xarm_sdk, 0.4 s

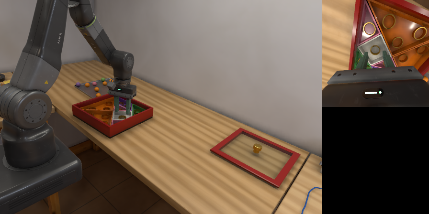R 453 29 58, 0 -1 -100, -45 89 -1, 42. Base. Camera -121 -704 538, 67 59 -44, 69 -72 9
arm.set_servo_cartesian([453.1, 28.6, 58.3, -179.5, -0.1, -153.0])
arm.set_gripper_position(328)
base.move(0.0, 0.0, 0.0)

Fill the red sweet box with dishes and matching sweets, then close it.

arm.set_servo_cartesian([466.5, 110.5, 93.5, -179.5, -0.1, -152.6])
arm.set_gripper_position(310)
base.move(0.0, -0.1, 0.0)
